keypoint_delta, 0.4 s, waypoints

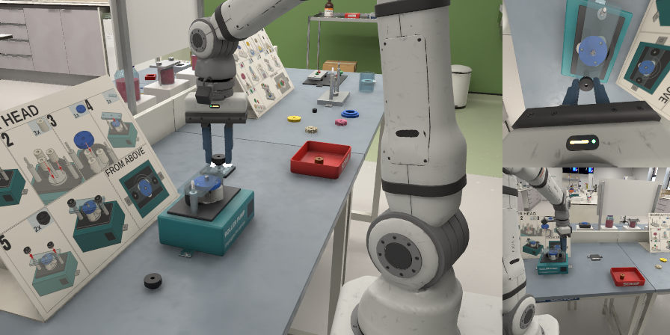R -66 351 875, 0 100 0, -100 0 6, 27. Camera 484, 0 39 92, 100 1 0

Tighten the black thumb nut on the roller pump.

R500500501463501484536501513
